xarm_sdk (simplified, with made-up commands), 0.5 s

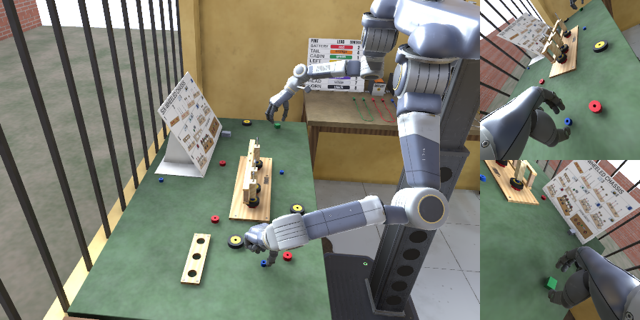R 390 -478 46, 3 2 -100, 88 48 3, 45, tips 15 17 125, 24 76 126, 6 77 125, -10 40 66, -21 39 59. L 415 365 39, 3 -4 -100, -50 86 -5, 34, tips 15 -22 124, 24 -71 125, 6 -71 125, -10 -40 66, -21 -39 60. Base. Camera 424 1051 776, 8 -84 -53, -99 -10 1
right.set_servo_cartesian([390.1, -477.7, 45.6, 178.0, -0.2, 118.5])
right.set_gripper_position(394)
right.move_thumb(15.3, 16.9, 124.6)
right.move_index(23.7, 76.4, 125.8)
right.move_middle(5.9, 76.5, 125.0)
right.move_ring(-9.8, 40.4, 65.7)
right.move_little(-21.4, 38.9, 59.2)
left.set_servo_cartesian([414.7, 364.6, 39.0, -177.1, 0.1, -149.8])
left.set_gripper_position(300)
left.move_thumb(15.0, -22.4, 124.3)
left.move_index(23.7, -71.4, 125.3)
left.move_middle(6.3, -71.3, 125.2)
left.move_ring(-9.6, -40.4, 66.4)
left.move_little(-21.4, -39.3, 59.8)
base.move(0.0, 0.0, 0.0)

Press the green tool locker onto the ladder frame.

right.set_servo_cartesian([388.8, -479.3, 35.4, 178.3, -0.1, 118.5])
right.set_gripper_position(329)
right.move_thumb(15.3, 22.9, 124.6)
right.move_index(23.7, 70.3, 125.8)
right.move_middle(5.9, 72.5, 126.0)
right.move_ring(-9.8, 40.4, 65.9)
right.move_little(-21.3, 38.9, 59.3)
left.set_servo_cartesian([414.8, 365.1, 38.8, -177.0, 0.0, -149.9])
left.set_gripper_position(303)
left.move_thumb(15.1, -22.2, 124.4)
left.move_index(23.7, -71.9, 125.2)
left.move_middle(6.3, -70.5, 124.7)
left.move_ring(-10.1, -40.4, 66.3)
left.move_little(-21.2, -38.8, 59.6)
base.move(-0.1, -0.1, 0.0)
